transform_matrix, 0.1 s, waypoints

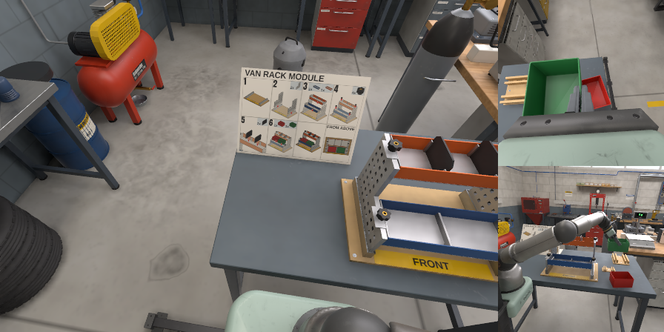R 330 -631 269, -1 -66 -75, -100 0 0, 2. Base. Camera 7 161 682, 62 9 -78, 14 -99 0
matrix: 0.000 -1.000 -0.005 0.330 -0.748 0.004 -0.663 -0.631 0.663 0.004 -0.748 0.269; gripper: 0.002
base: 0.000 0.000 0.000

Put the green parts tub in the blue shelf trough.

matrix: -0.002 -1.000 -0.005 0.317 -0.751 0.005 -0.660 -0.550 0.660 0.003 -0.751 0.323; gripper: 0.000
